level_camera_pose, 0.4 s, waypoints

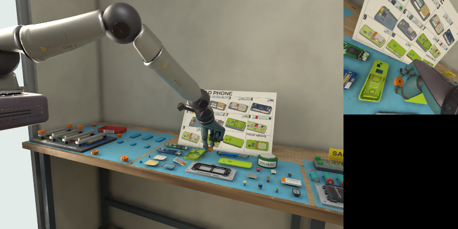R 158 284 860, 0 100 0, 65 0 76, 12, tips 15 27 124, 16 64 125, 7 45 63, -10 42 57, -22 41 51. Base. Camera 1130, 0 17 99, 100 -2 0
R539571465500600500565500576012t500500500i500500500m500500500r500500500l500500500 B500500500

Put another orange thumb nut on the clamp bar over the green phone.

R518559470500600500553500585000t501517495i501483495l501499500
